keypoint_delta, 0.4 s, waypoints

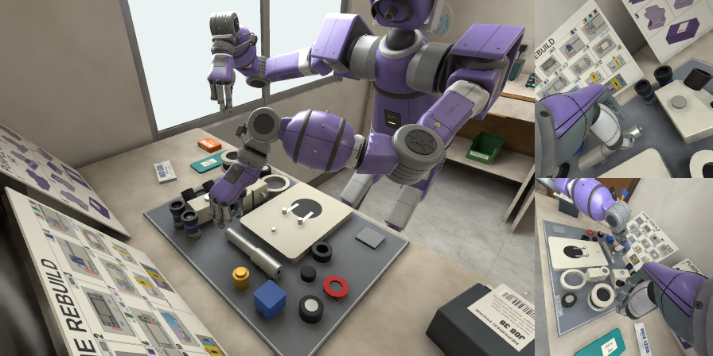R -117 296 820, 0 100 0, -10 0 -99, 4, tips 15 37 125, 24 56 125, 6 57 125, -10 40 66. L -89 443 503, 0 100 0, 72 0 70, 20, tips 15 -22 124, 16 -69 125, 6 -44 74, -10 -41 65. Base. Camera 514, -1 55 83, 100 1 0

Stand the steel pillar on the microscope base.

R500500500501500504500500495t500500499i500500500m500500500r500500500 L500514500501499499501499499t500499501i499498500m500500499r500500501 B500500500
